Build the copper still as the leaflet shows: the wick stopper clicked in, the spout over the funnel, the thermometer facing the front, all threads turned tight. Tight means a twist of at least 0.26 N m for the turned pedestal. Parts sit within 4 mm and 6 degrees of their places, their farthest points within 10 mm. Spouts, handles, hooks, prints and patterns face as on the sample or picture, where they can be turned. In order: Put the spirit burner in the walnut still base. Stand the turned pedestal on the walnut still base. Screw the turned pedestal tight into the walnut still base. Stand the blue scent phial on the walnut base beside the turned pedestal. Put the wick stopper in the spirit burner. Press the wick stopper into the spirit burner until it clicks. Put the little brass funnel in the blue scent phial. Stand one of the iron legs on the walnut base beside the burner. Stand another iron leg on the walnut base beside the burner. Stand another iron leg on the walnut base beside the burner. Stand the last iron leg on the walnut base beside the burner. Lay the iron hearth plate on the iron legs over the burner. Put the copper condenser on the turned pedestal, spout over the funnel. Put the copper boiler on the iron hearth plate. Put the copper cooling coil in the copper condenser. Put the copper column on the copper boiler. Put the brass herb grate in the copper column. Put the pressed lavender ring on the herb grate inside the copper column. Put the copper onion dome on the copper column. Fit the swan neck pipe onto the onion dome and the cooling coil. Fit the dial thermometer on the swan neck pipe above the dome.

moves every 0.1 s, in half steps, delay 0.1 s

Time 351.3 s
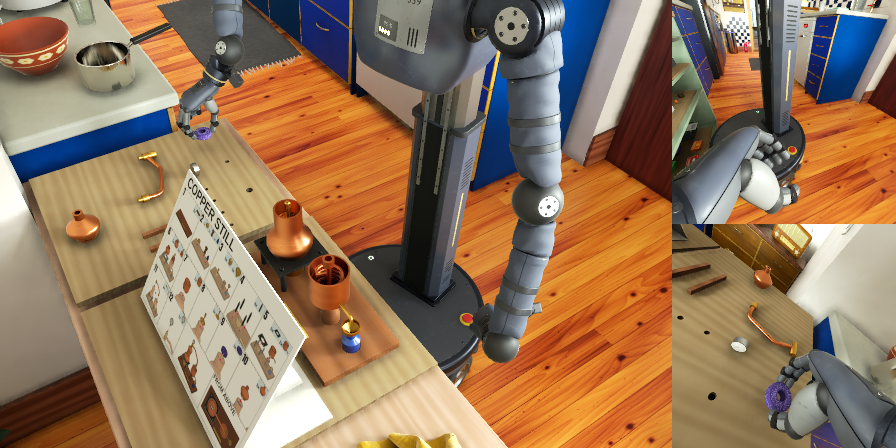C544 R414722564500600500411500454036t515520624i523571625m507571625r490541559l479540554e437611627 L602793465555579529548499413037t515479624i521428626m504427625r487427621l472425609e597689463

R529464401500464500500
R530462403500462500500
R533460408500462500500
R534460412500462500500
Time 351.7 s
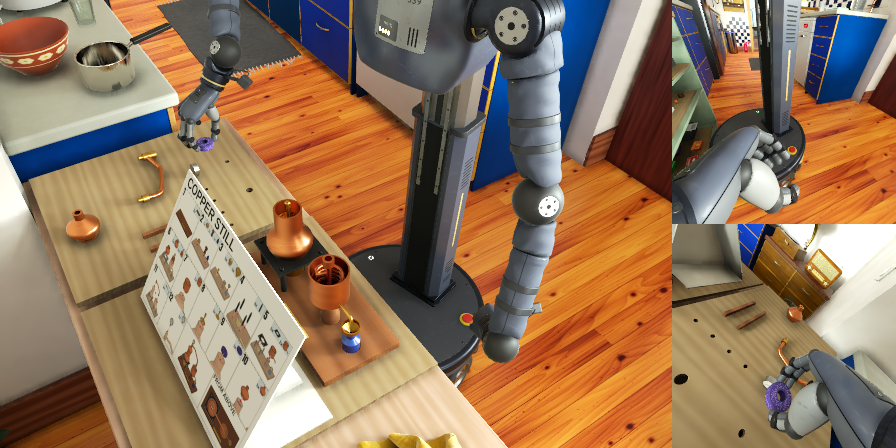C544 R420714542500600500427500431036t515520624i523571625m507571625r490541559l479540554e435617625 L602793465554579529548499413037t515479624i521428626m504427625r487427621l472425609e597689463

R536458416500462500500
R538456419498462501500
R540456422498462501500
R541456424500462500500
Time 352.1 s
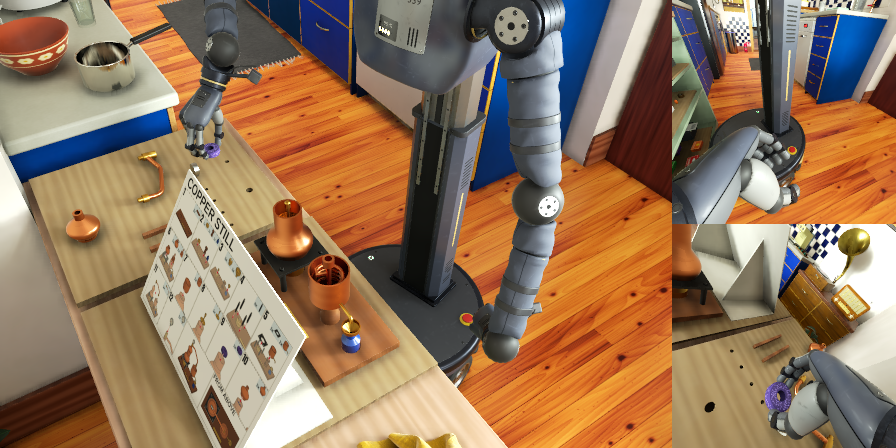C544 R428704524500600500449500414036t515520624i523571625m507571625r490541559l479540554e433625621 L602793465554579529548499413037t515479624i521428626m504427625r487427621l472425609e597689463

R542456426500462500500e479536457
R543454428500462500500
R546454428500462500500
R548454429500462500500
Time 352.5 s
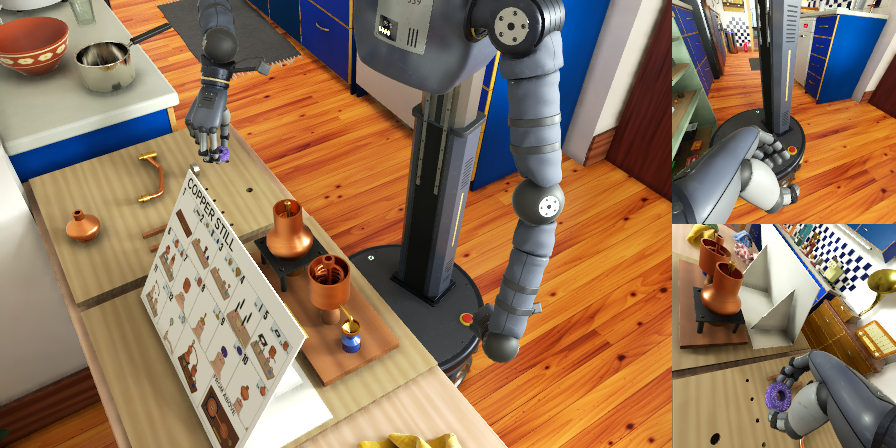C544 R438694508500600500476500403036t515520624i523571625m507571625r490541559l479540554e428633611 L602793465554579529548499413037t515479624i521428626m504427625r487427621l472425609e597689463

R549454431500464500500
R551454430499464498500
R556454429499462498500
R557456428500462500500
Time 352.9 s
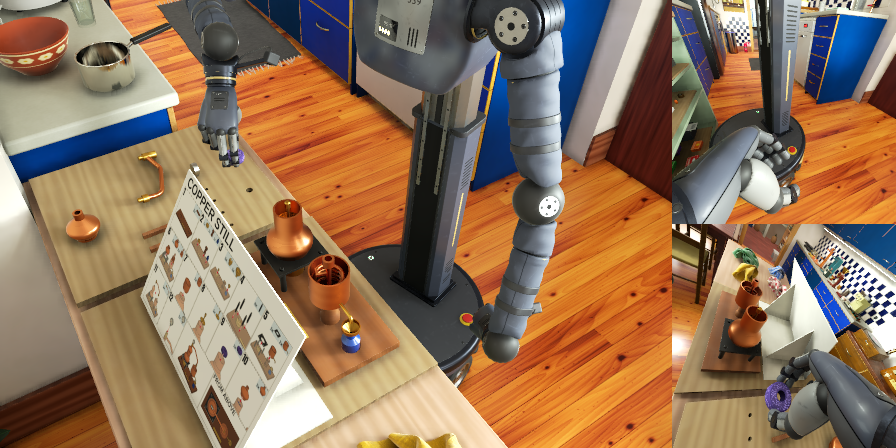C544 R449684492500600500504500400036t515520624i523571625m507571625r490541559l479540554e424641595 L602793465555579529548499413037t515479624i521428626m504427625r487427621l472425609e597689463

R562460425500464500500e487512393
R566464423500464500500e493504388
R569474424498466501500
R567486425498468501500i500496500m499497499
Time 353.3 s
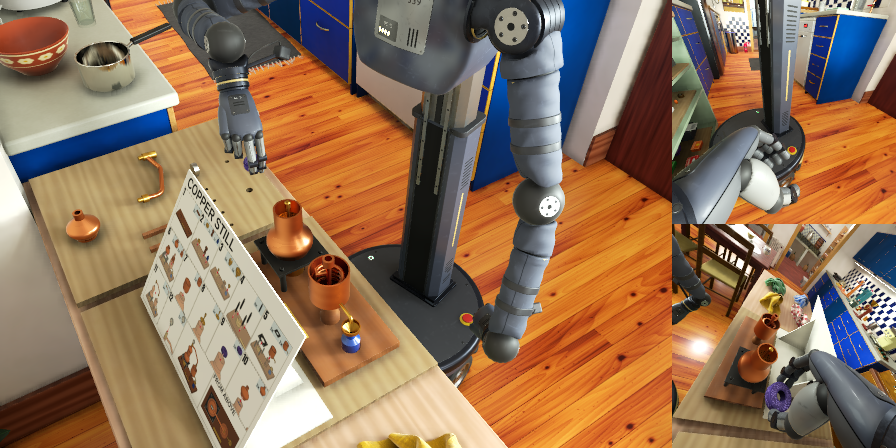C544 R463676476500600500531500405036t515520624i523571625m507571625r490541559l479540554e421644572 L602793465555579529548499413037t515479624i521428626m504427625r487427621l472425609e597689463

R558500433500472500500
R547512442499478498500
R534522456499484498500
R523524468500488500500
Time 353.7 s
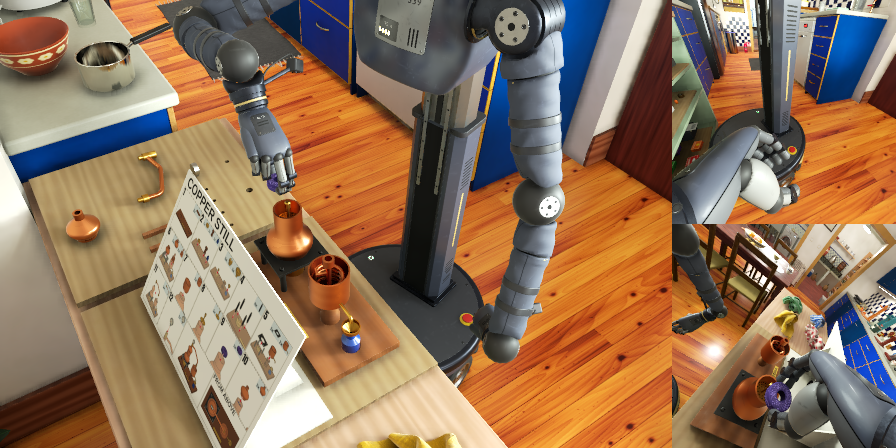C544 R475677462500600500549500413036t515520624i524571626m506570625r490541559l479540554e425646552 L602793465554579529548499413037t515479624i521428626m504427625r487427621l472425609e597689463

R511516484
R504506495497498499500
hold
R498498501
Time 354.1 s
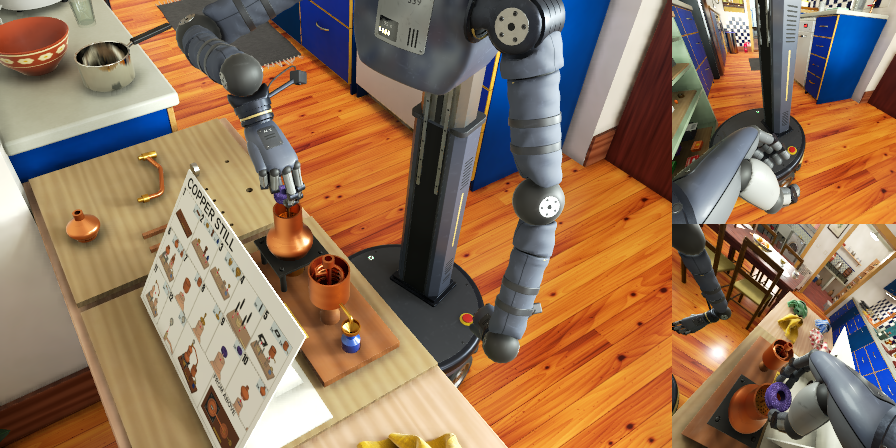C544 R477680458500600500553499415036t515520624i524571626m506570625r490541559l479540554e427648547 L602793465554579529548499413037t515479624i521428626m504427625r487427621l472425609e597689463

hold
hold
R502502499502500499500
R503504498502500496500
R502506496501500495500
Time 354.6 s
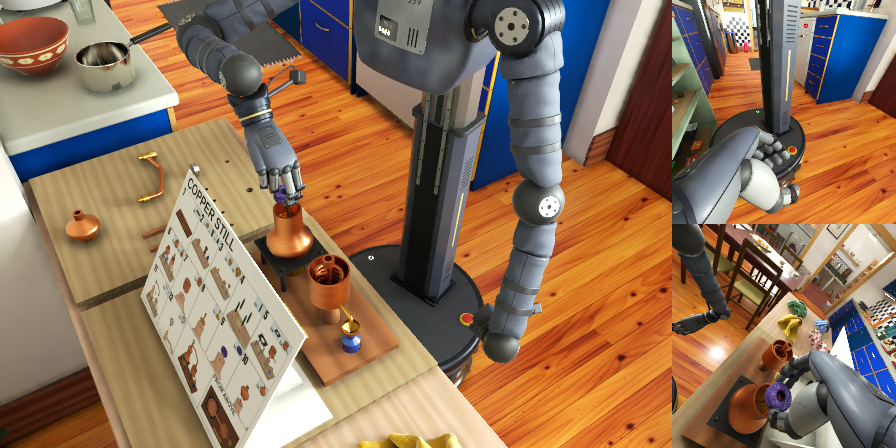C544 R477680458501600500553499415036t515520624i524571626m506570625r490541559l479540554e427648547 L602793465554579529548499413037t515479624i521428626m504427625r487427621l472425609e597689463

R501508497
R502508499502500499500
R501508502
R501508502
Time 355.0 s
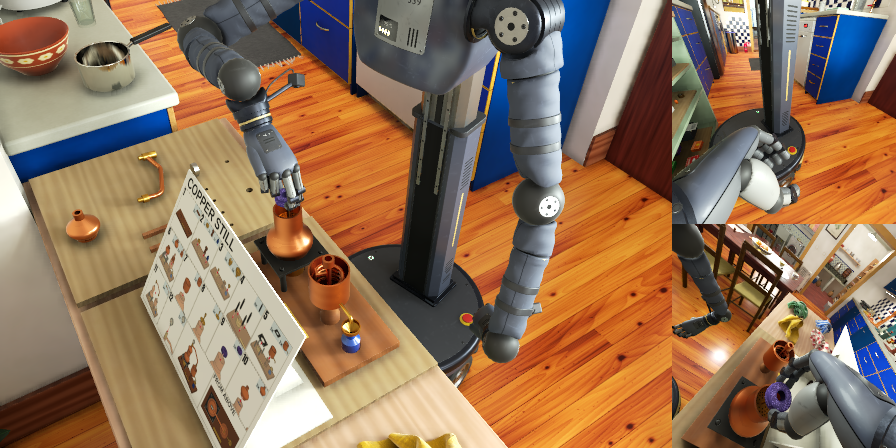C544 R477681458503600501553499415036t515520624i524571626m506570625r490541559l479540554e428649547 L602793465554579529548499413037t515479624i521428626m504427625r487427621l472425609e597689463

R500510500
R500510500
R500510500
R500510500t499506499m501498499
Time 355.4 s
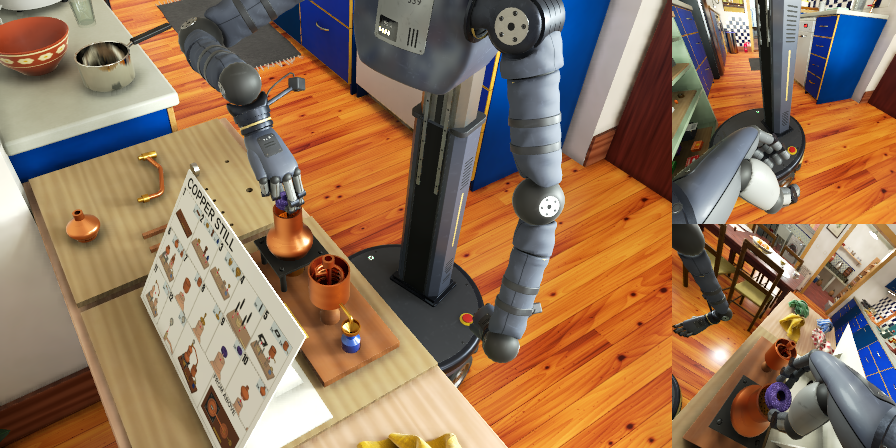C544 R478684458503600501553499415036t515520624i524571626m506570625r490541559l479540554e428650547 L602793465554579529548499413037t515479624i521428626m504427625r487427621l472425609e597689463

R500508500
R500508500
R500510500
R500510500
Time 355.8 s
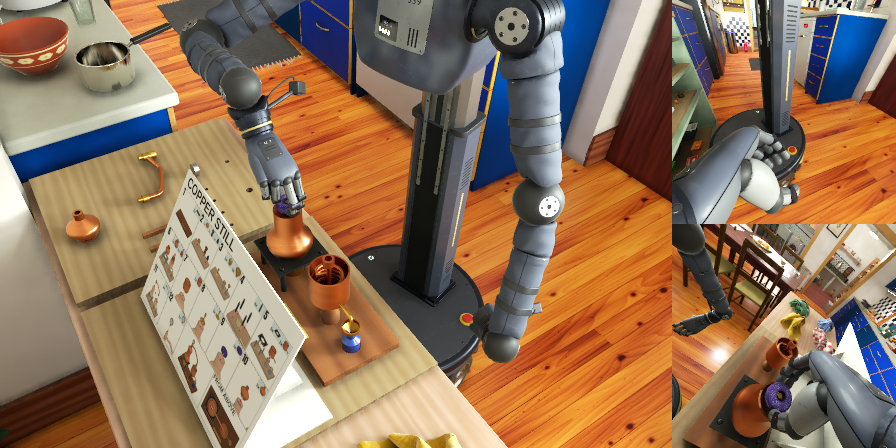C544 R478686458503600501553499415036t514520624i524571626m507571625r490541559l479540554e428651547 L602793465554579529548499413037t515479624i521428626m504427625r487427621l472425609e597689463

Rt502506500
hold
hold
hold
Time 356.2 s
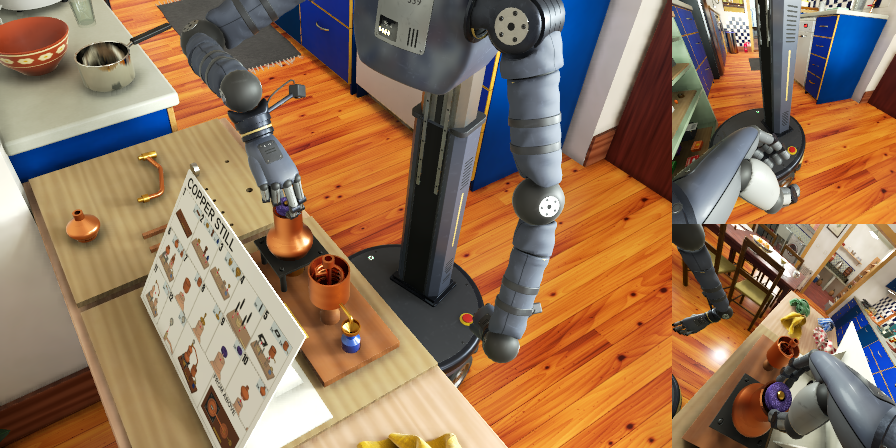C544 R478687458503600501553499415036t515519624i524571626m507571625r490541559l479540554e428652548 L602793465554579529548499413037t515479624i521428626m504427625r487427621l472425609e597689463

Rt500504500i500497500m500499500
Rt500501500i500499500
Rt500499500i500501500m500501500
Rt500498500i500503500m500503500
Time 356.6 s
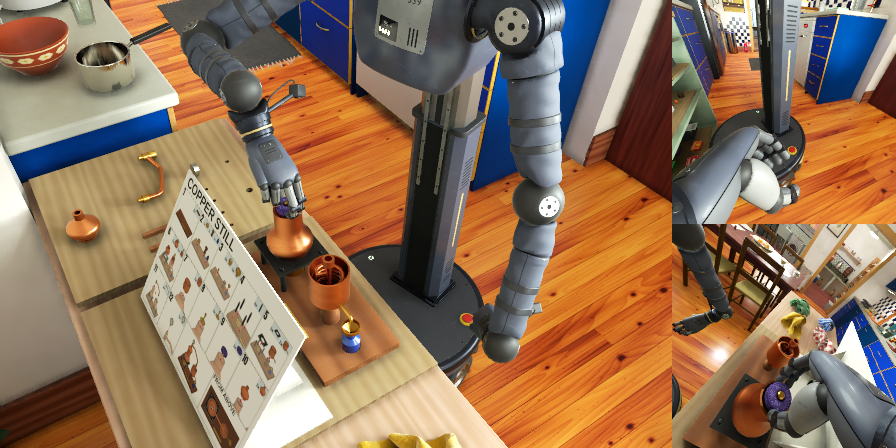C544 R478687458503600501553499415037t515519625i524571626m507571625r490541559l479540554e428652548 L602793465554579529548499413037t515479624i521428626m504427625r487427621l472425609e597689463

Rt500497500i500504500m500504500
Rt500495500i500507500m500506500r500500501l500500501
Ri500508499m500506500r500499503l500500502
Ri499505499m500505500r500498503l500500503
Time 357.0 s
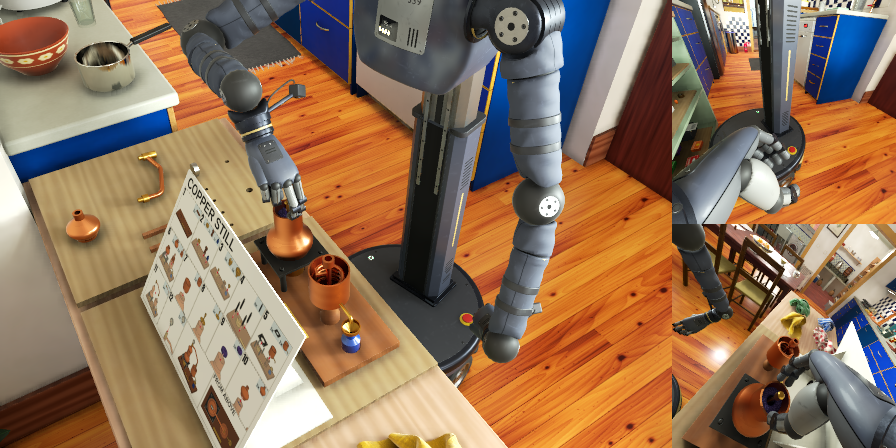C544 R478687458503600501553499415045t515516625i524576626m507575625r490541559l479540554e428652548 L602793465554579529548499413037t515479624i521428626m504427625r487427621l472425609e597689463

Rr500498503
Rr500500502l500500502
Rr500500502
Rl500500501
Rr500500502l500500501
